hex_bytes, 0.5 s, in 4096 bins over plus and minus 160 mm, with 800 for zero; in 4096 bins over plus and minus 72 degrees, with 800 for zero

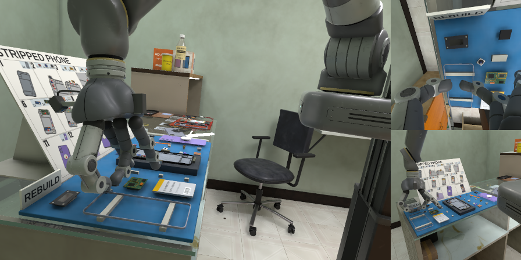R -123 189 377, 10 99 -14, 23 11 97, 14, tips 0 -20 158, 30 125 157, 0 18 160, -30 124 157. Base. Camera 240, 2 21 98, 100 -10 0

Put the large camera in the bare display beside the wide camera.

9CBA6483075C8C9AB7E9A800800800800800800800800800800800800800800800
